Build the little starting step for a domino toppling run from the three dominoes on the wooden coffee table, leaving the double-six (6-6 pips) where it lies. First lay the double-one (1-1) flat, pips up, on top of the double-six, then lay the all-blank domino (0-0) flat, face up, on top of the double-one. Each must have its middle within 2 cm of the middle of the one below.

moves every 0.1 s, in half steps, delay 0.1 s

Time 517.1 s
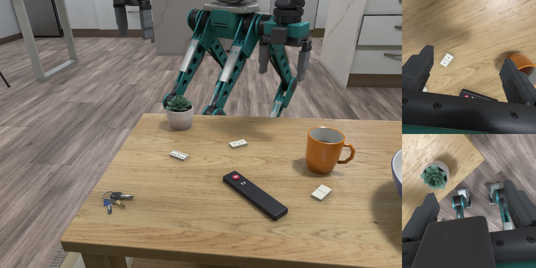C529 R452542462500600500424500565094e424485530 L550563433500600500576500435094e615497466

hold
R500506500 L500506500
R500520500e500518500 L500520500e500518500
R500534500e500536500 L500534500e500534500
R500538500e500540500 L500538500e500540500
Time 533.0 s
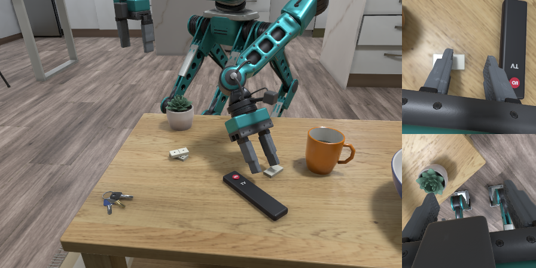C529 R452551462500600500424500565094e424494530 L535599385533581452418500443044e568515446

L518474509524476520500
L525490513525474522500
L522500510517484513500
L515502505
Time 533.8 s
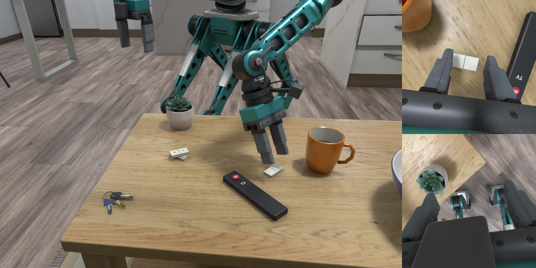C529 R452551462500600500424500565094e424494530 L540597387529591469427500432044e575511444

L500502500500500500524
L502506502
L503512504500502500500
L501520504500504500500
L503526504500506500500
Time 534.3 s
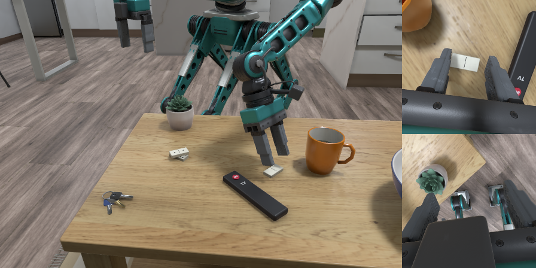C529 R452551462500600500424500565094e424494530 L541599388528591469426500433058e575512445

L502528502
L500526502500502500500
L498520502
L500514500
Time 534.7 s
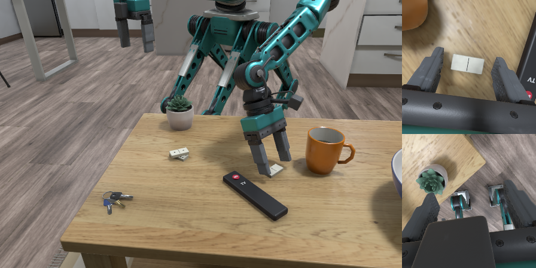C529 R452551462500600500424500565094e424494530 L541605388528591468424500435068e572515446

hold
L500502500
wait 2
L500500500500500500460
L500500500500500500460
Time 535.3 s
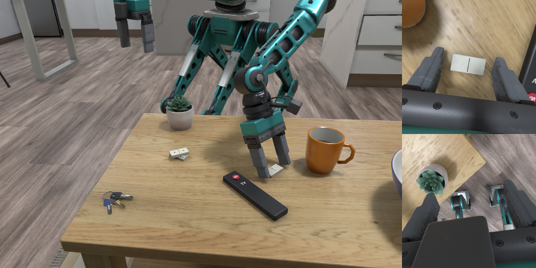C529 R452551462500600500424500565094e424494530 L541606388527591468424500435068e572515446

L500500500500500500460
L500500500500500500460
L500500500500500500460
L500500500500500500460
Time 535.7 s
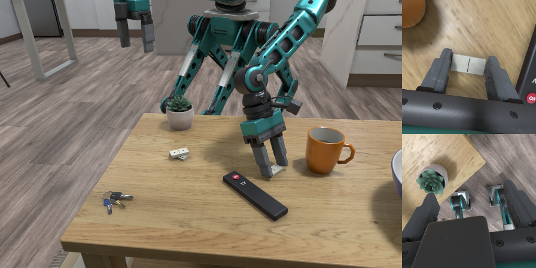C529 R452551462500600500424500565094e424494530 L541606388527591468424500435047e572515446

L500500500500500500490
L500500500500500500490
L500492500500500500490
L500476500
L488456500500502500500
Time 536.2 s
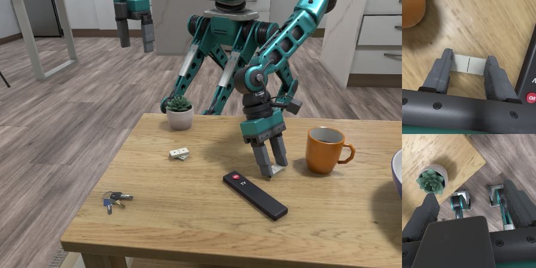C529 R452551462500600500424500565094e424494530 L541605388527591468424500435046e573514446

L466440505500508500500
L439442510500512500500
L415456513500516500500
L399474516500520500500
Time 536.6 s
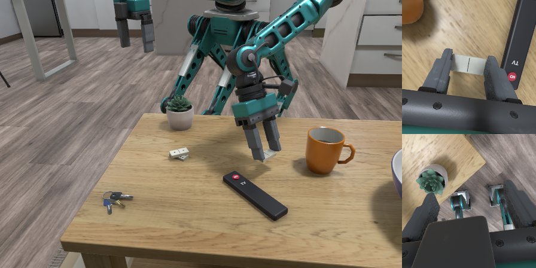C529 R452551462500600500424500565094e424494530 L528592390524591465419500442046e572511443

L395488516500520500500
L395496517500520500500
L397500516500520500500
L405504515500518500500
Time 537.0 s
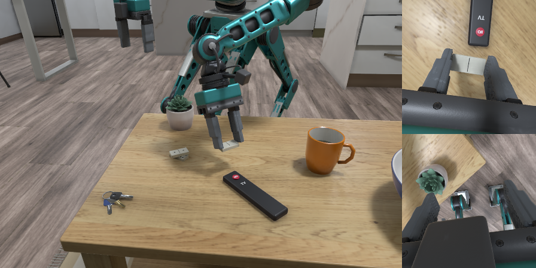C529 R452551462500600500424500565094e424494530 L505591394519591462411500455046e556513444

L419506512500516500500
L441506510500512500500
L462506505
L478504504
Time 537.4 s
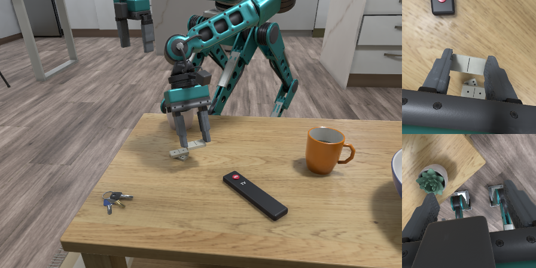C529 R452551462500600500424500565094e424494530 L492592396516591461407500463046e544514447

hold
hold
hold
hold
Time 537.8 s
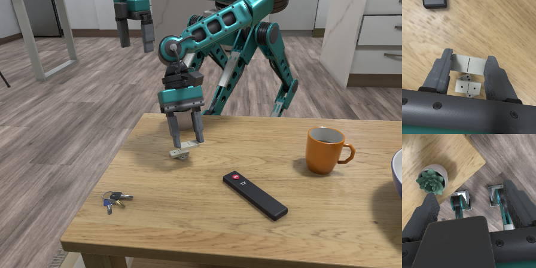C529 R452551462500600500424500565094e424494530 L490592396516591461407500463046e543514448

L492502512
L482504524e493498504
L475506538
L471510540
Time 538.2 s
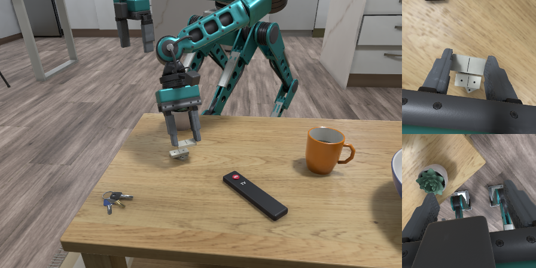C529 R452551462500600500424500565094e424494530 L487593401516591461407500463046e541514448

L476520535
L484528523
L492530512
L496528503
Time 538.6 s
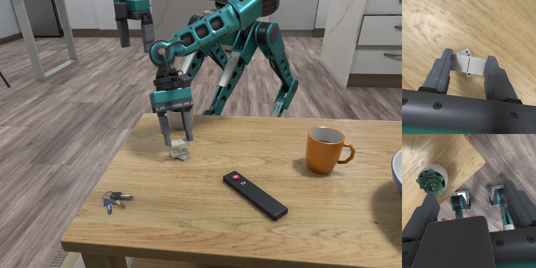C529 R452551462500600500424500565094e424494530 L483598407516591461407500463046e536517452

L500520500
L500514500
hold
L500502500
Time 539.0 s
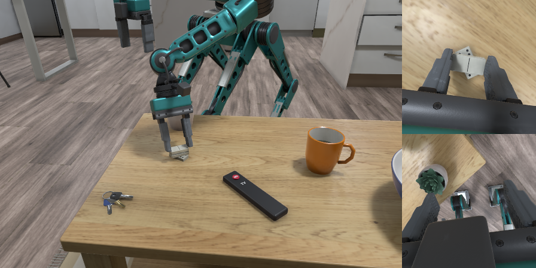C529 R452551462500600500424500565094e424494530 L483602407516591461407500463046e534518454

hold
hold
L500500500500500500520
hold
hold
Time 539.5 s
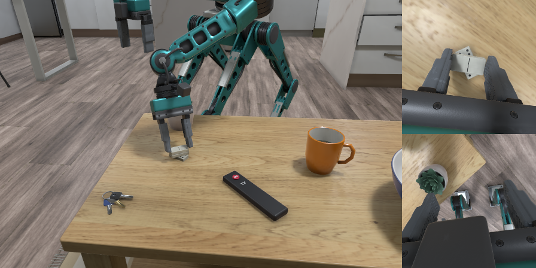C529 R452551462500600500424500565094e424494530 L483602407516591461407500463060e534518454

hold
hold
hold
L500496500
L500484500
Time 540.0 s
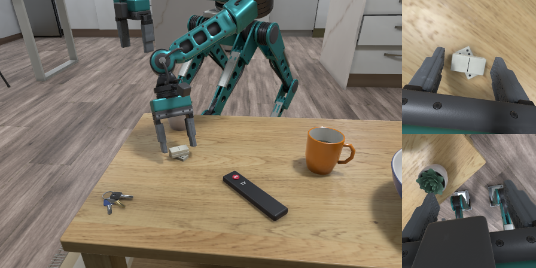C529 R452551462500600500424500565094e424494530 L483601407516591461407500463066e535518454

L502468500
L505446505
L511430512
L513432516
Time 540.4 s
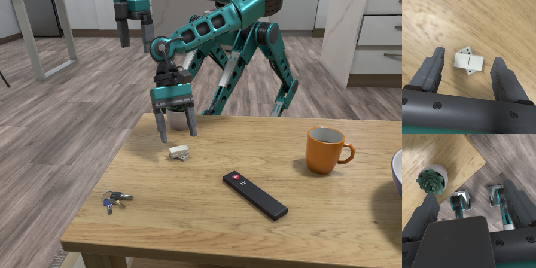C529 R452551462500600500424500565094e424494530 L484590408516591461407500463066e542515448

L516444517500500500500
L513460516
L510474510
L505488505
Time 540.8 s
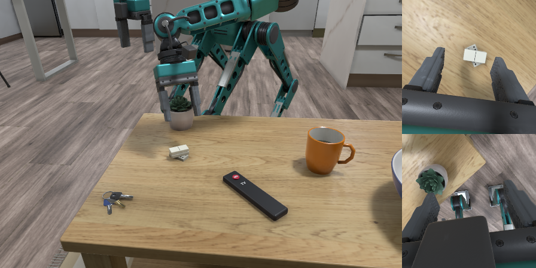C529 R452551462500600500424500565094e424494530 L487580411515591461407500463066e549513445

hold
hold
hold
hold
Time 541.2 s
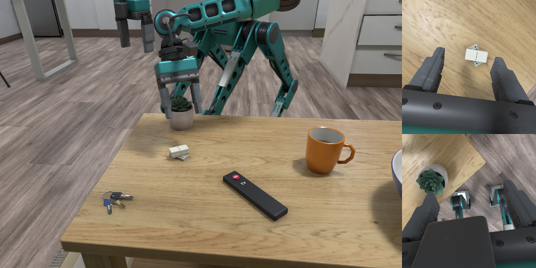C529 R452551462500600500424500565094e424494530 L487580411516591461407500463066e549513445

hold
hold
hold
hold
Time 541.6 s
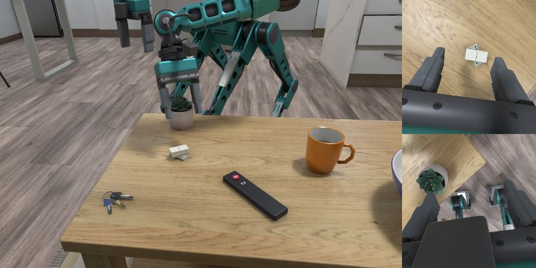C529 R452551462500600500424500565094e424494530 L487580411516591461407500463066e549513445

done
